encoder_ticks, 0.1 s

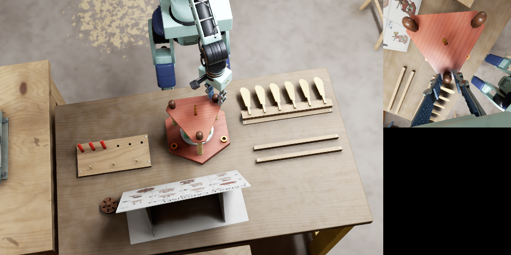R joints 16 14 24 114 -6 52 59, 443 43 186, 0 1 -100, -74 -67 -1, 34. Torso joints 395. Base. Camera 1286 -96 1747, -43 2 -90, 14 99 -4
2226,2209,2320,3351,1977,2644,2722,34,395,0,0,2048

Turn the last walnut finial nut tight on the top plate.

2260,2216,2360,3347,1960,2650,2443,34,395,0,0,2048
